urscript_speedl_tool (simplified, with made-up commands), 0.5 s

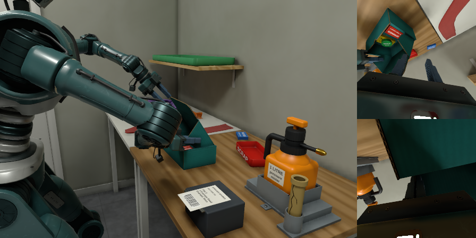R 70 334 882, 91 17 38, -39 -2 92, 2. L -58 218 1088, 68 73 5, 37 -40 84, 48. Base. Camera 442, 0 28 96, 100 0 0

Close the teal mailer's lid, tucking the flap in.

right: speedl(in_tool([0.000, 0.000, 0.000, 0.00, 0.00, 0.00]), a=5)
right: rq_move(254)
left: speedl(in_tool([-0.130, 0.092, 0.016, 0.54, 0.51, 0.79]), a=5)
left: rq_move(130)
set_base([0.000, 0.000, 0.000])
